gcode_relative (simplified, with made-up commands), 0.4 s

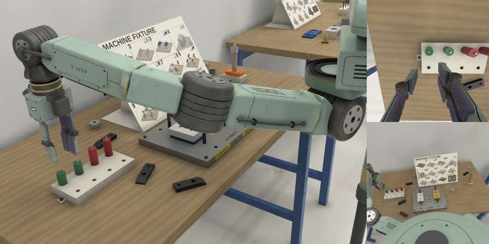R 797 251 131, 0 0 -100, -28 -96 0, 38. Base. Camera 241 872 581, 33 -83 -45, -94 -35 -6

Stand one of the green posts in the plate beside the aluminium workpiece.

G91 G1 X21.0 Y-11.8 Z-10.2
